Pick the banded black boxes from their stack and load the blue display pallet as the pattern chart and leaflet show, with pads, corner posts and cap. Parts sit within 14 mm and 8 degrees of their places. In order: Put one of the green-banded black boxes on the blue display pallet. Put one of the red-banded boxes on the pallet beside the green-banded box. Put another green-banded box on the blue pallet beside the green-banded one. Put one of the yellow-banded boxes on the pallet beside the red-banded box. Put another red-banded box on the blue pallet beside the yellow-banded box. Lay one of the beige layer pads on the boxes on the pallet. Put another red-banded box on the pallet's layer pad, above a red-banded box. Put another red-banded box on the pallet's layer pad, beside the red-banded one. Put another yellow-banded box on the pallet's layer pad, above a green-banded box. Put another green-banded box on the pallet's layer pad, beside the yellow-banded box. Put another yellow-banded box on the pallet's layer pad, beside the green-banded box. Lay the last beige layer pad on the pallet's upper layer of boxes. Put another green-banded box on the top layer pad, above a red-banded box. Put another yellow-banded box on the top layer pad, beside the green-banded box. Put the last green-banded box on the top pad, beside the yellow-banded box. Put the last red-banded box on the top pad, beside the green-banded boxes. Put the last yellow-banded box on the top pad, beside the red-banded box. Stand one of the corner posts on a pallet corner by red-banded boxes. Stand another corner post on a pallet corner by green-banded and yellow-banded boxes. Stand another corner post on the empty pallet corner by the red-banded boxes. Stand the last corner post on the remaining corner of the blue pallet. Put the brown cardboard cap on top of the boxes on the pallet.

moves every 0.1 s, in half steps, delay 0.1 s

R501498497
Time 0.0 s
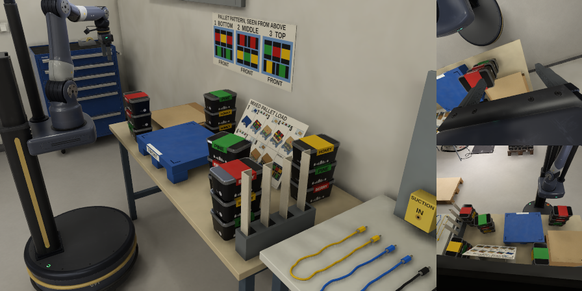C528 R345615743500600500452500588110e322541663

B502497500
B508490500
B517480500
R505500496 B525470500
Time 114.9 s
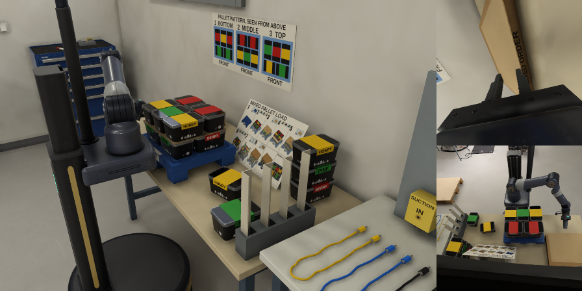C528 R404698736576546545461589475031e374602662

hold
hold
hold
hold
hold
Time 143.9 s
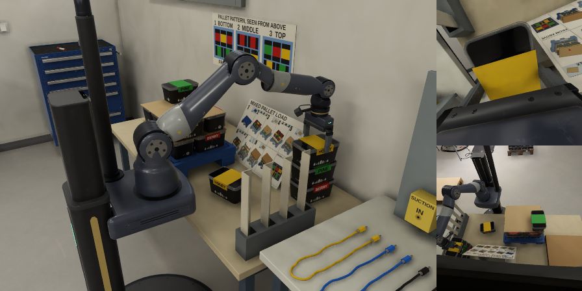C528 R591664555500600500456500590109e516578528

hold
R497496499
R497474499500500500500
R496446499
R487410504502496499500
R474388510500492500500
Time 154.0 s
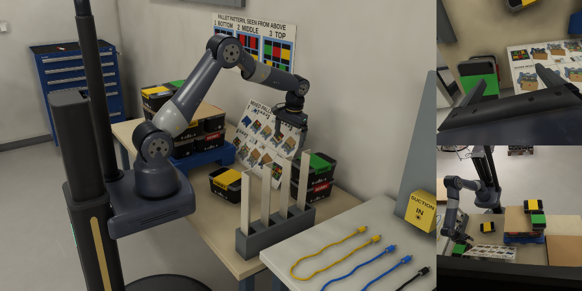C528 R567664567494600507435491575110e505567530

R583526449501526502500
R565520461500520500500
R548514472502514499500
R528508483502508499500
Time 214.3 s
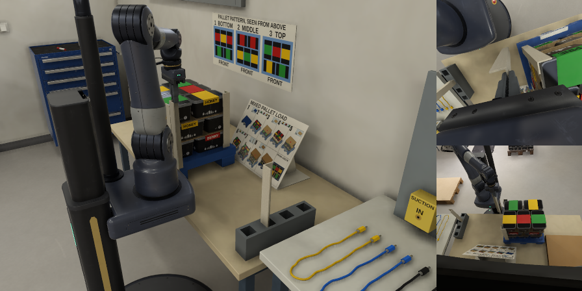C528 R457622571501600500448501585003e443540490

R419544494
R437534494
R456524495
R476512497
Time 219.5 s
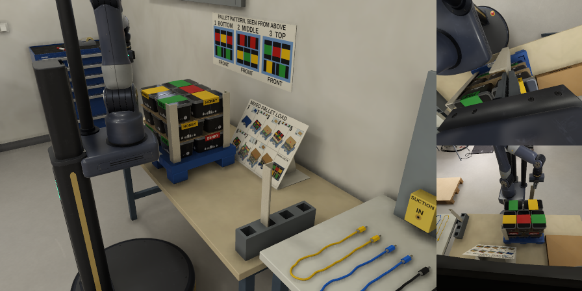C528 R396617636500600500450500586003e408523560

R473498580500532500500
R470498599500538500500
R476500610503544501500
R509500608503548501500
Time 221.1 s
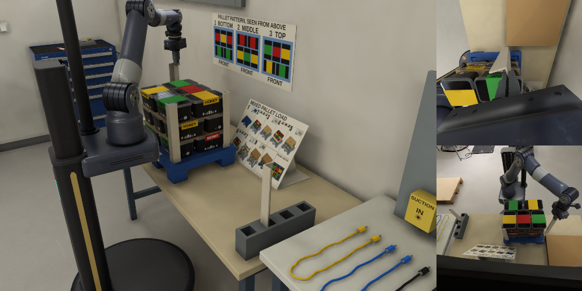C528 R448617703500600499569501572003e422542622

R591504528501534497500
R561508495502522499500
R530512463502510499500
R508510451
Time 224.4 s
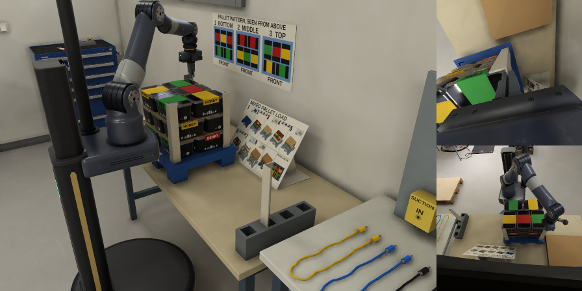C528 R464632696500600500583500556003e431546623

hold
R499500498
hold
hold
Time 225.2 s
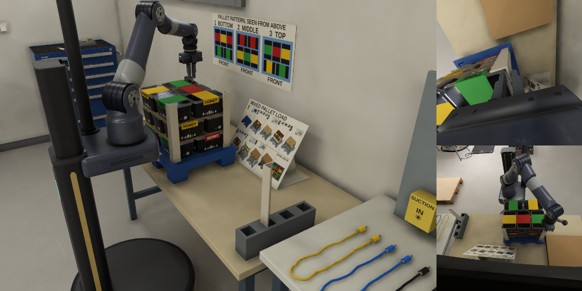C528 R464633696500600500584500555014e431546623

hold
R499496496
R499492496500500500510
R499478498
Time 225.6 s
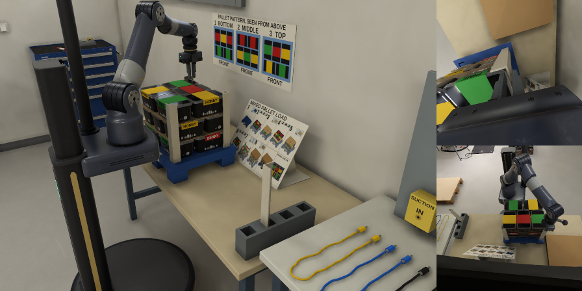C528 R464633696500600500583500555014e431546623

R499464498
R500450494
R503444484500498500500
R515456453500490500500
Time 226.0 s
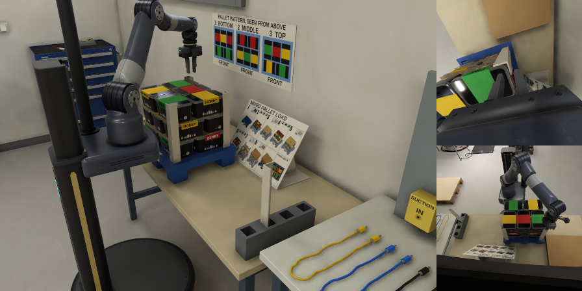C528 R464626696500600500583500555024e430544622

R527476418500482500500
R537490392500478500500
R540502379500476500500
R539510377500476500500
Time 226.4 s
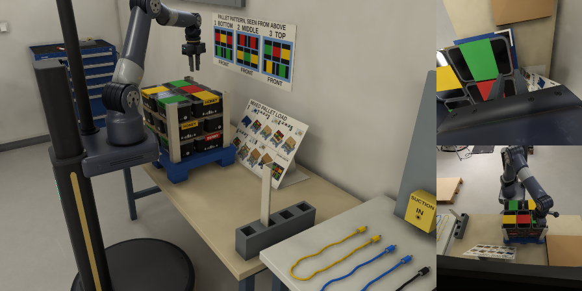C528 R471620678500600500575500566024e430537610

R540510379500476500500
R541510376498474501500
R541510376498474501500
R542510378499474498500
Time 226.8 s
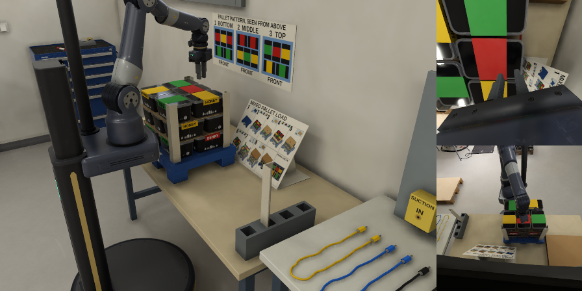C528 R478622655500600500563500578024e429530595

R541510376499474498500
R540510379498476501500
R542510378498476501500
R542510378497474499500
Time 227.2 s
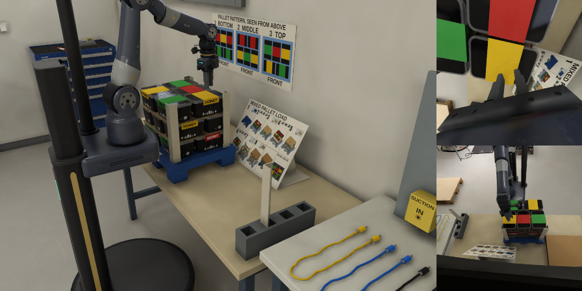C528 R488625625500600500545500589024e427527583

R541512376497474499500
R543512376498474501500
R542510380500476500500
R542512380499476498500
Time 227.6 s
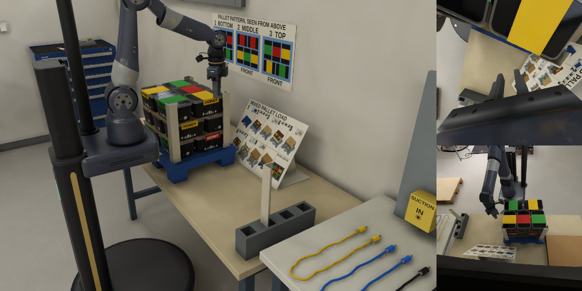C528 R497627599499600500527500596024e428526576

R542512378497474499500
R542512378498474501500
R543512377498474501500
R543512377497474499500
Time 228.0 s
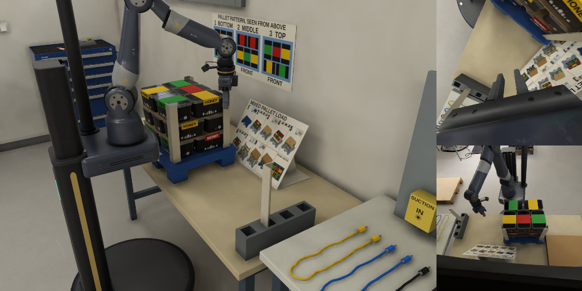C528 R505630576499600501510499599024e433527570

R545512375497474499500
R543512377497476499500
R543512377498476501500
R542512380498474501500
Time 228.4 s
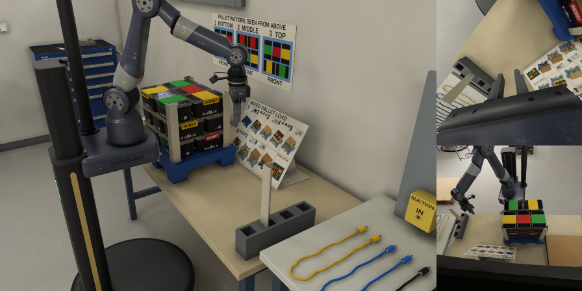C528 R515633546500600500489500599024e443531562

R542512378499474498500
R543512376499474498500
R542512380498476501500
R542512380498476501500
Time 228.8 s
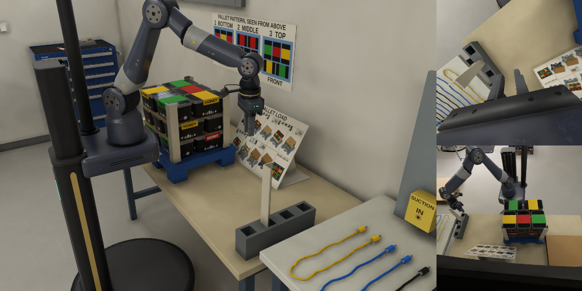C528 R525635520499600501470499595024e453538550

R541512382497476499500
R536510394499478498500
R531508413499480498500
R523508432497486499500
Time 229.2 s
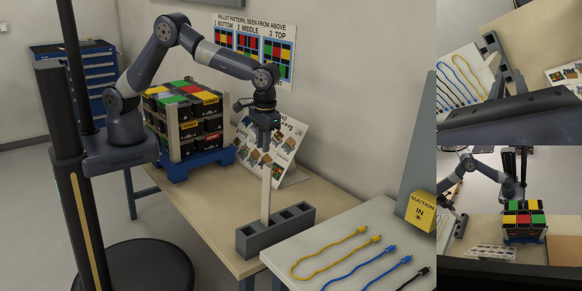C528 R533638496499600501454499589024e463550537

R515506453498490501500
R508502479
hold
hold
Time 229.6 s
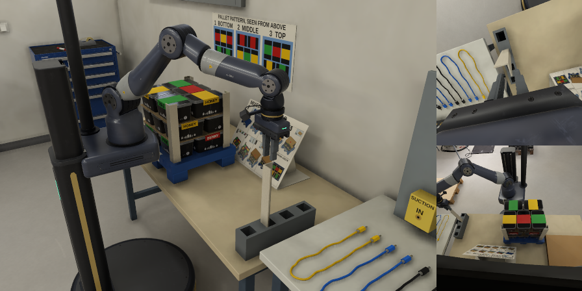C528 R536639487499600500448499586024e467558530

hold
R498498501
hold
R497498503
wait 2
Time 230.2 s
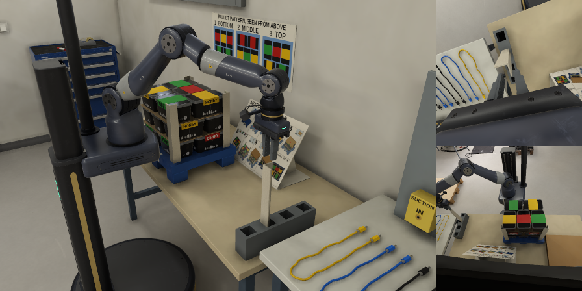C528 R536639488499600500449500586024e467557531

hold
R499512503
R499528504
R499534504
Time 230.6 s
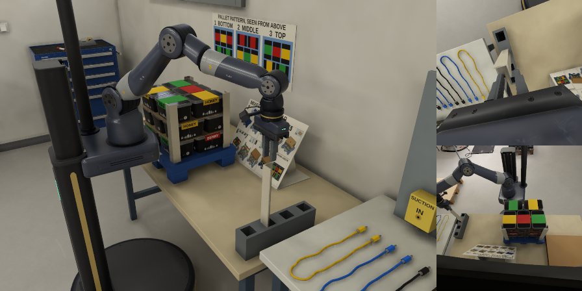C528 R536640488499600500449500586024e467557531

R499528503
R499518503
R498508501499500498500
R500502500
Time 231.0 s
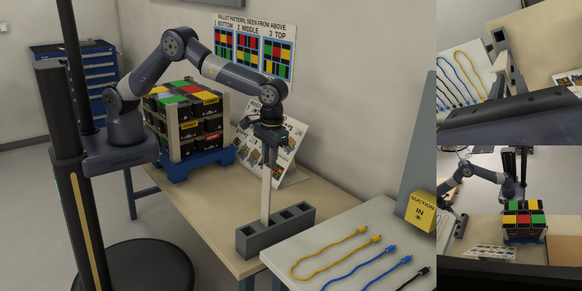C528 R536647488499600500449500586024e469559530

hold
hold
R497498503500500500476
hold
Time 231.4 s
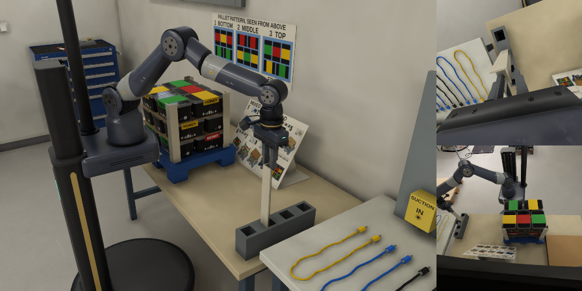C528 R536647488500600500449500586024e469559530

R498498501
hold
hold
hold
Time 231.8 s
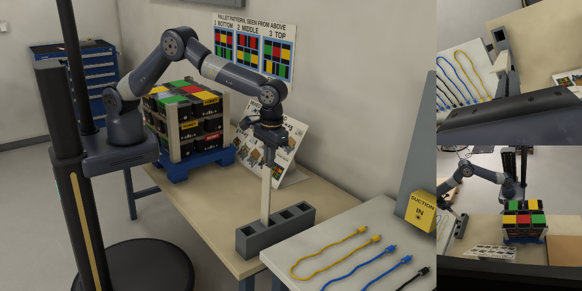C528 R536647488500600500449500586004e469559530

R498496501
R498480501
R498458501
R499432503
R499414503
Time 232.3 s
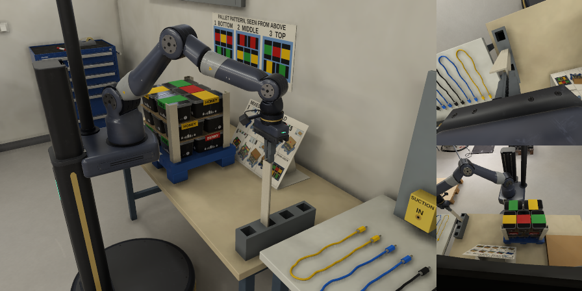C528 R536643488500600500449500586003e468558531

R498406501
R498410501
R498430501500498500500
R499452503500496500500
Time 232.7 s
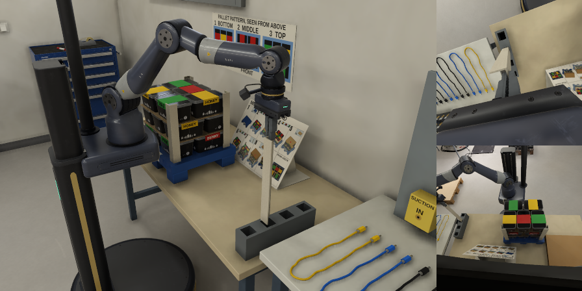C528 R536622488500600500448500586003e465554532

R498474501500496500500
hold
R498498501
hold
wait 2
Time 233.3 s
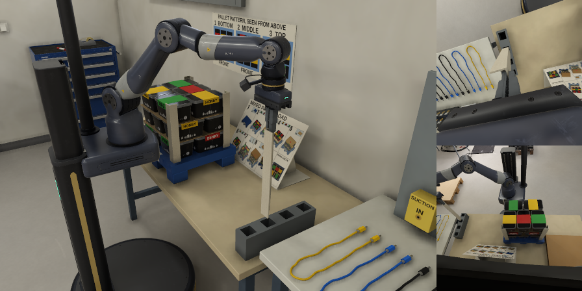C528 R536617488500600500447500585003e464553533

B499502500
B494507500
B487515500
B481523500
B476530500
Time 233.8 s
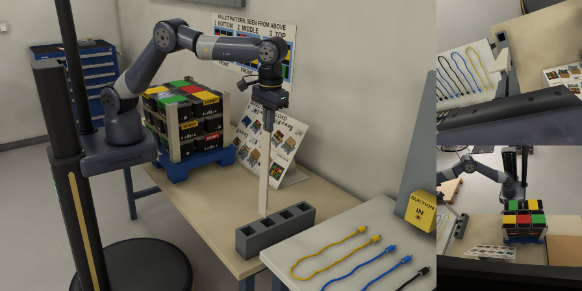C528 R533618490500600500447500585003e460553534

B470537500
B465543500
B462547500
B458551500
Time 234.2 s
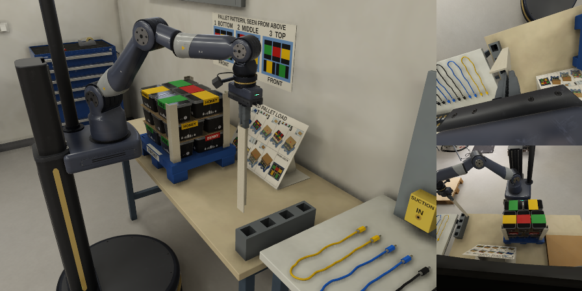C528 R515617497500600500447500585003e442553542

B458552500
B456553500
B458551500
B459550500
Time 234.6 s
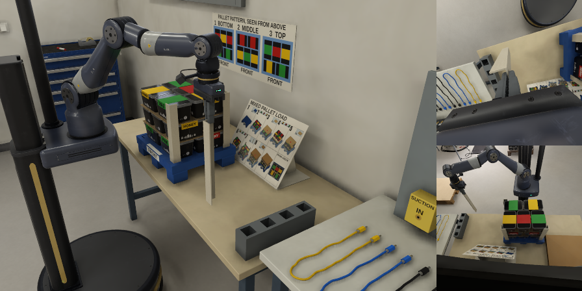C528 R491617507500600500447500585003e415553553

B462547500
B465544500
B469538500
B475531500
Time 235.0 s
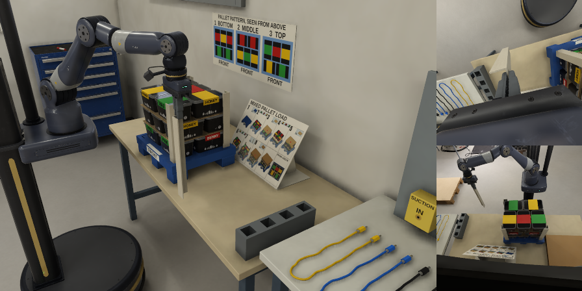C528 R463617518500600500447500585003e391553563

B480524500
B487516499
B493509499
hold
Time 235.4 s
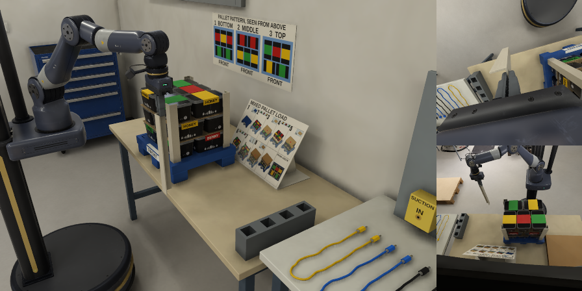C528 R450617524500600500447500585003e378553568

hold
hold
hold
R495498506
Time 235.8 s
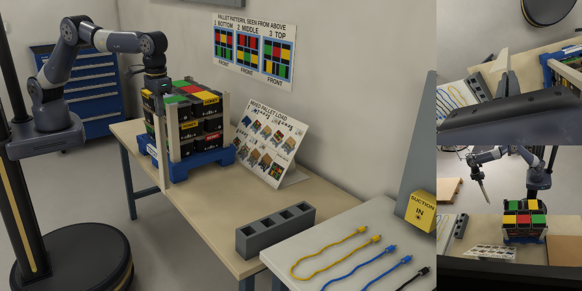C528 R449617524500600500447500585003e377553568

R490498520
R482498541
R472496565
R462496585
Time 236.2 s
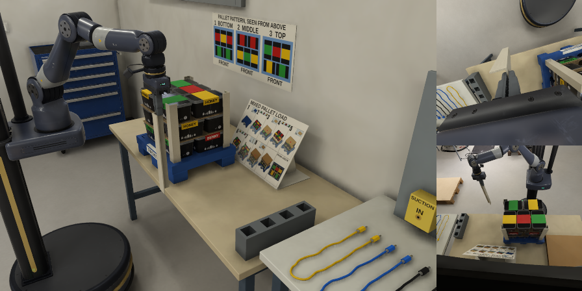C528 R447618528500600500447500585003e375550571

R455496604
R450498614
R448498621
R447498619501498502500
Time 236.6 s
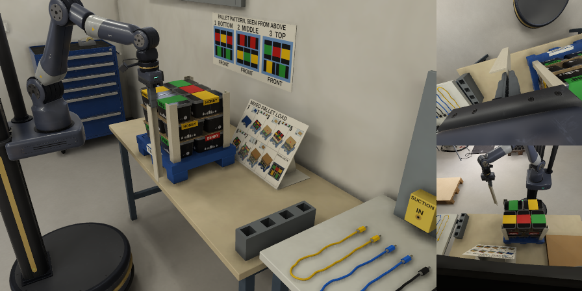C528 R438617549500600499447501585003e363537584

R447498619
R448498621
R451498618
R450498621
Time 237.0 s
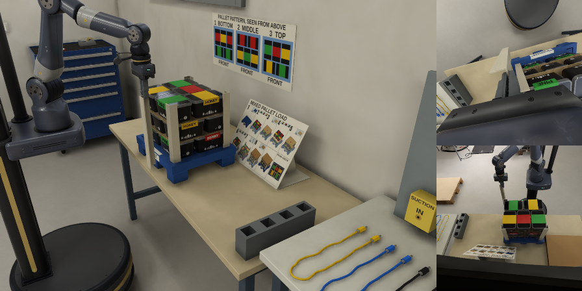C528 R428617572500600499446501584003e350529596

R448498621
R449498619502498499500
R451498618
R451498618
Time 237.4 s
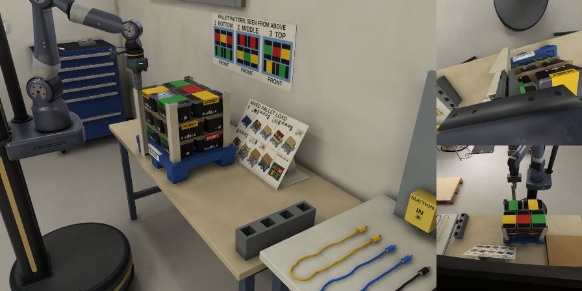C528 R416617601500600499446501584003e338525604

R451498618
R451498618
R451498618
R452498620
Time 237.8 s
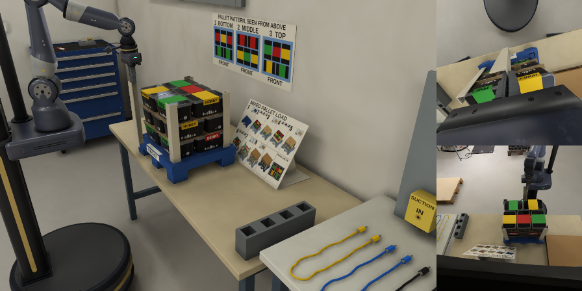C528 R406617624500600499445501584003e330524607

R452500620
R453500619
R462500613503498501500
R477502600
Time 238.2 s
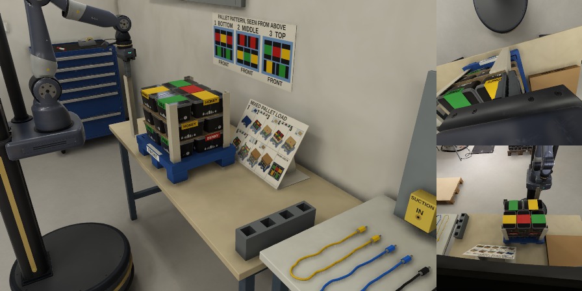C528 R395617649501600499445501584003e329524611

R511508555
R543514516
R553514494
R549514489
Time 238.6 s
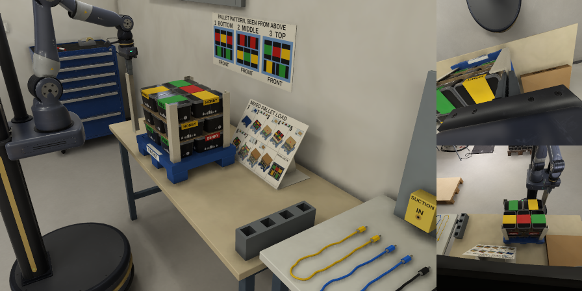C528 R393619666500600499444500583003e335525617

R539512490
R529510491
R515506493
hold
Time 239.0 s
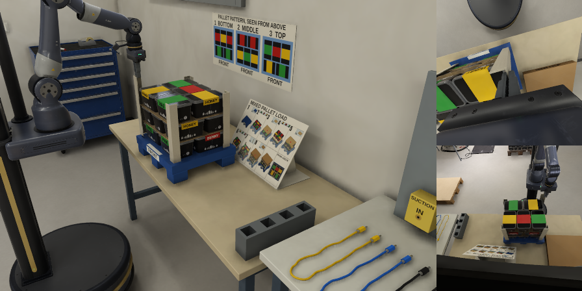C528 R403622664500600500445500583003e341527620

hold
R499500498
R501504496
R501506496
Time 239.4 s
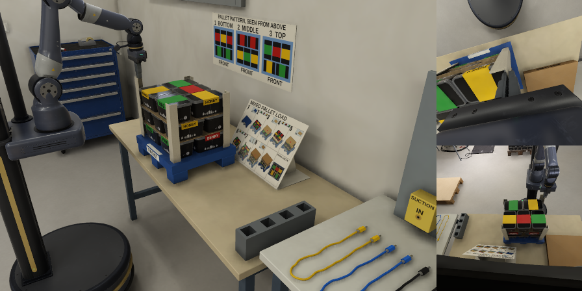C528 R404623664500600500445500583003e341527620

R499508496
R499510498
R499512498
R499508498
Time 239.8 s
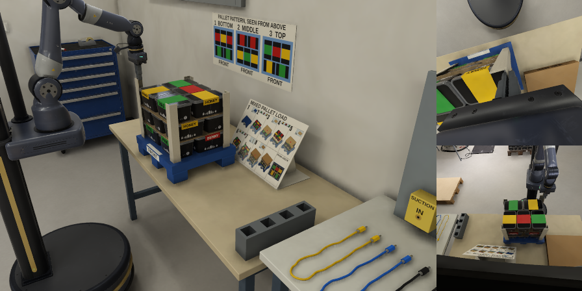C528 R404625663500600500445500583003e342527620

hold
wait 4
R501500497
hold
hold
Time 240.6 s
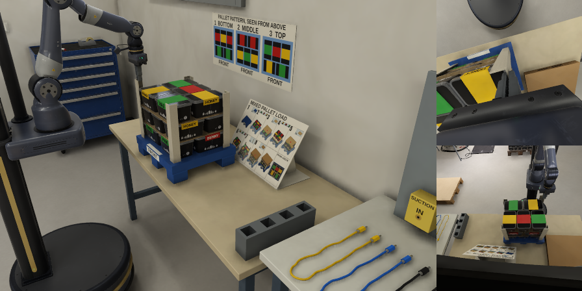C528 R404626663500600500445500583003e343528620

R499498498
hold
R499504498
R499514498
R499524498
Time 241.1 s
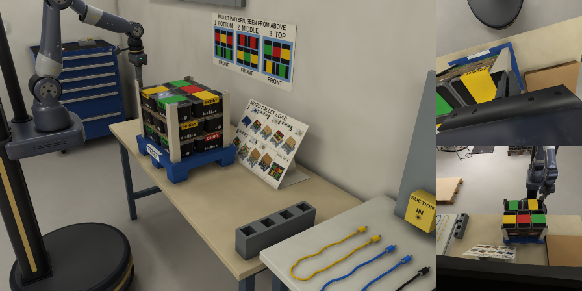C528 R404626663500600500445500583003e343528621

R499528498
R499524498
R499514498
R499506498
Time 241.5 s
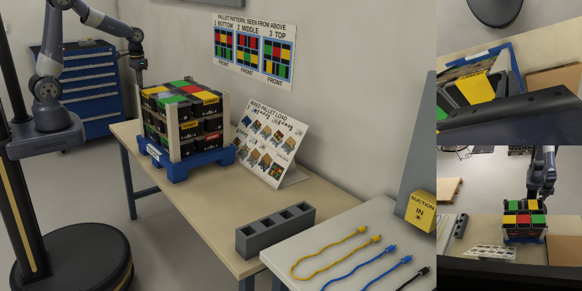C528 R404632663500600500445500583003e345528622

hold
hold
R500498500500500500511
hold
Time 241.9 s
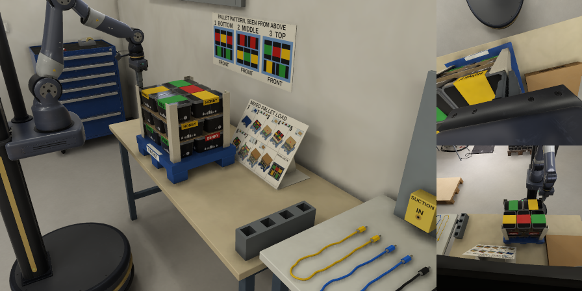C528 R404633663500600500445500583005e345529622

hold
hold
hold
R499496498
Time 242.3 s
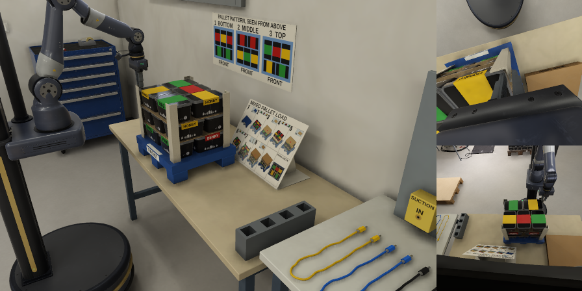C528 R404633663500600500445500583014e345529622

R499492498500500500510
R499478498
R499466498
R499464498
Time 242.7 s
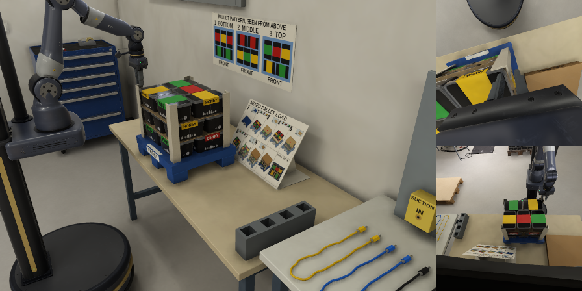C528 R404629663500600500445500583024e344528622

R499466498
R499460498
R499458504502500499540
R506486534517496495540
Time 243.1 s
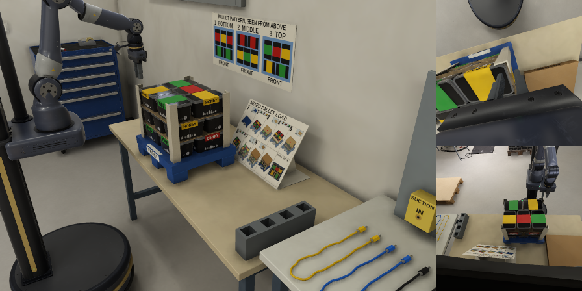C528 R404621663500600500445500583025e341527620

R511522570535490491537
R513546596546494492500
R515554608550502493500
R513562609547514498500
